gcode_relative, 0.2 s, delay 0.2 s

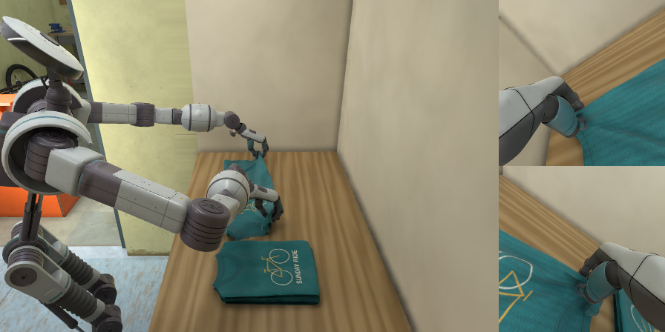R 767 -187 54, 12 -5 -99, 92 -37 13, 2, tips 23 50 152, 31 72 155, 5 72 154. L 971 328 49, 11 -4 -99, -92 37 -12, 2, tips 22 -51 152, 30 -73 155, 6 -72 154. Base. Camera 163 -1316 994, 36 80 -48, 91 -42 -1

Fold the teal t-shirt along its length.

T1 G91 G1 X-12.8 Y4.8 Z19.9 A0.0 B-0.7 C0.5 S0.0
T2 G91 G1 X-11.7 Y7.1 Z17.0 A-0.2 B-0.6 C0.0 S0.0
